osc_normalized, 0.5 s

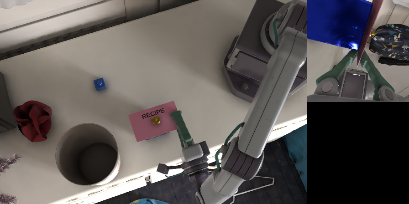R 269 -159 98, -70 -71 0, 0 -1 100, 1. Camera 496 -117 997, -25 -12 -96, -44 90 0

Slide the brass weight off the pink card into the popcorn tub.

[0.050, -0.040, 0.523, 0.000, 0.009, 0.070, 1.00]
